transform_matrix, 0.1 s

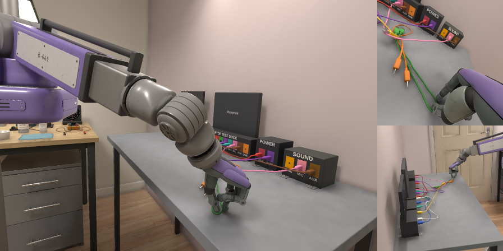R 501 -362 15, 0 10 -99, 100 2 0, 0, tips 16 39 122, 16 60 122, 6 37 87, -9 32 78, -18 32 70. Base. Camera 284 -716 248, 35 93 -14, 94 -34 5
matrix: -0.024 1.000 -0.004 0.501 0.994 0.024 0.104 -0.362 0.104 -0.001 -0.995 0.015; gripper: 0.000; thumb: 0.016 0.039 0.122; index: 0.016 0.060 0.122; middle: 0.006 0.037 0.087; ring: -0.009 0.032 0.078; little: -0.018 0.032 0.070
base: 0.000 0.000 0.000

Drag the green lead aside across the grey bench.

matrix: -0.025 1.000 -0.004 0.499 0.995 0.025 0.101 -0.367 0.101 -0.001 -0.995 0.014; thumb: 0.012 0.034 0.122; index: 0.016 0.058 0.121; middle: 0.006 0.036 0.087; ring: -0.009 0.031 0.077
